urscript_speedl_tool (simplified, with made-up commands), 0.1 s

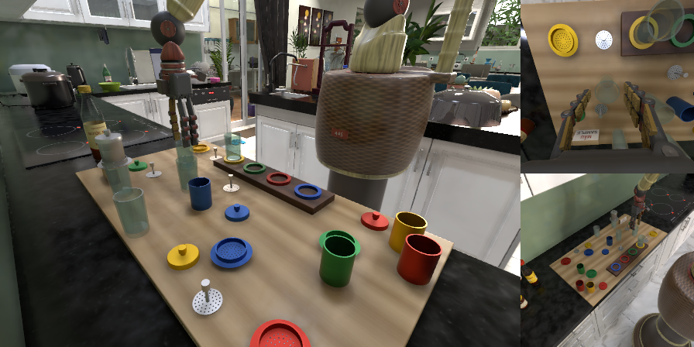R -229 226 723, 1 100 0, 70 -1 -72, 70. Camera 341, 0 43 90, 100 -1 0

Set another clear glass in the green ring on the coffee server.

speedl(in_tool([0.001, 0.000, 0.038, 0.01, -0.04, 0.00]), a=5)
rq_move(120)
